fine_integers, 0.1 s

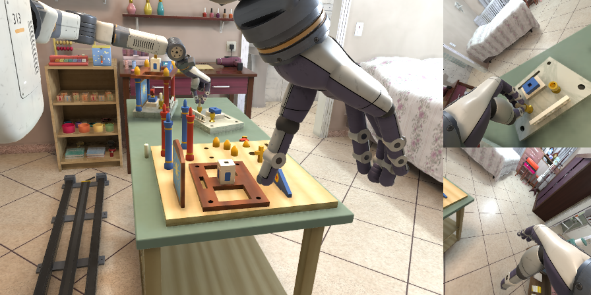R 484 -419 287, 0 0 -100, 100 0 0, 96, tips 15 -12 123, 21 106 124, 4 106 125, -13 107 122, -28 104 102. L 579 613 87, -2 4 -100, -97 -26 1, 3, tips 15 -36 124, 24 -53 125, 6 -54 125, -10 -42 56, -22 -42 51. Base. Camera 294 -704 439, 26 89 -38, 96 -26 5
48392,-41897,28672,-22205,-22208,0,9600,1494,-1201,12307,2112,10563,12425,394,10632,12533,-1255,10667,12163,-2813,10436,10223,57864,61306,8660,-24773,19020,645,294,1547,-3594,12404,2387,-5348,12538,563,-5428,12508,-1035,-4250,5622,-2191,-4164,5131,0,0,0

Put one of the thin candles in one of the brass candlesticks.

48384,-41901,28663,-22204,-22208,-2,9600,1492,-1200,12307,2112,10562,12425,393,10631,12533,-1256,10666,12164,-2814,10435,10224,57875,61310,8704,-24769,19015,639,182,1547,-3494,12404,2387,-5448,12538,563,-5528,12508,-1056,-4272,5604,-2137,-4132,5151,0,9,-1
